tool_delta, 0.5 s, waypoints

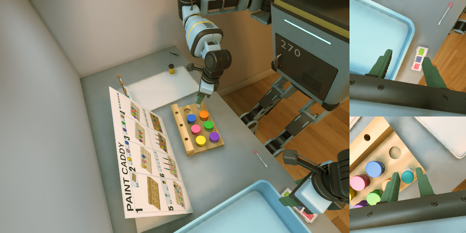R 60 597 535, -27 96 5, 19 0 98, 32. L 266 514 117, -8 99 12, 80 -1 60, 60. Base. Camera 683, -7 80 59, 100 8 0

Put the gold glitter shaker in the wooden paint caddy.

R560569474498495508500 L500500500500500500500 B500500500
